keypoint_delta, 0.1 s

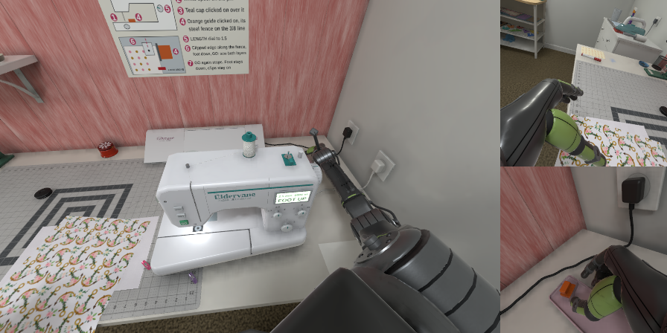R 265 554 728, -42 63 65, 84 0 54, 20, tips 15 22 124, 15 72 125, 7 43 74, -10 40 66, -21 39 60. L -569 432 90, -33 62 71, 91 1 42, 96, tips 15 12 123, 21 -106 124, 4 -106 125, -13 -107 122, -28 -104 102. Base. Head -35 42. Camera 596, 0 67 75, 100 0 0

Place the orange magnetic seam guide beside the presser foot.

R499506503499500501507500505t500499501i501500500m500500500r500500500l500500500 L500500500500499500500499501 B500500500
